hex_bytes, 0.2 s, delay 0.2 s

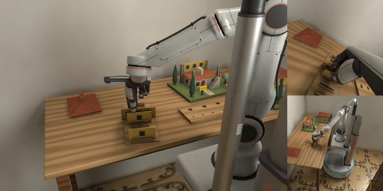R -60 520 901, -1 100 9, -10 -9 99, 10, tips 21 51 177, 34 82 178, 9 82 178, -14 57 94, -31 56 85. Base. Camera 621, -1 46 89, 100 3 0

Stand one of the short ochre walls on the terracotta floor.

7FC806805800800800ED6800800800800800800800800800800800800800800800800800800
